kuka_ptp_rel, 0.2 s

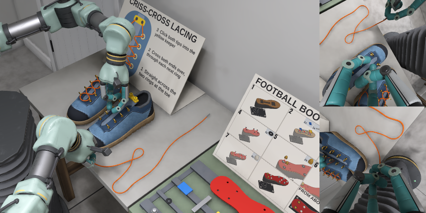R joints 101 53 -91 129 -111 76 22, 437 -132 100, 25 41 -88, -76 -47 -44, 8, tips 0 24 113, 6 3 144, -5 3 144. L joints 101 20 -87 81 -94 105 -119, 500 9 146, -20 -33 -92, -81 -47 35, 21, tips 0 -28 102, 12 -7 146, -12 -7 147. Torso joints 204. Base. Camera 543 -878 1000, 9 71 -70, 99 -13 0

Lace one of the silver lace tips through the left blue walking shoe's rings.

R: PTP_REL {A1 -0.86, A2 -3.13, A3 0.38, A4 4.13, A5 -3.70, A6 -0.44, A7 9.28}
R: GRIP(14.9)
L: PTP_REL {A1 -0.68, A2 -0.18, A3 -0.18, A4 -0.12, A5 -0.25, A6 -0.64, A7 0.08}
L: GRIP(21.6)
